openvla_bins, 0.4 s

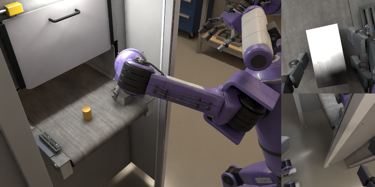R 303 -219 1192, -69 69 24, -31 -57 76, 128. L -94 2 1352, -25 56 79, 68 -47 56, 78. Camera 904, -1 -77 -64

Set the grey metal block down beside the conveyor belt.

128 128 128 128 128 128 255 133 118 112 128 128 128 224
